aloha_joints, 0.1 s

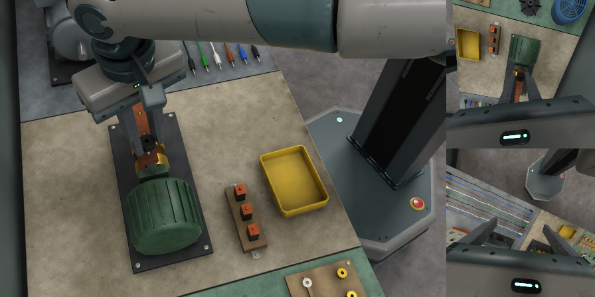R joints 125 64 -80 137 -47 105 -99, 323 -301 398, 0 0 -100, 0 100 0, 128. L joints 109 7 -119 67 -61 75 147, 711 18 212, 0 0 -100, 100 8 0, 24. Torso joints 724. Camera 809 380 763, -29 -45 -85, -85 52 2
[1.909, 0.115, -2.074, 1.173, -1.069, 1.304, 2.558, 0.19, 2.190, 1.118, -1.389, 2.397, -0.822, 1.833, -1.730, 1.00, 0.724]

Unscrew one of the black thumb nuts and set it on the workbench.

[1.936, 0.106, -2.017, 1.206, -1.079, 1.350, 2.335, 0.00, 2.190, 1.119, -1.389, 2.398, -0.822, 1.833, -1.731, 1.00, 0.724]
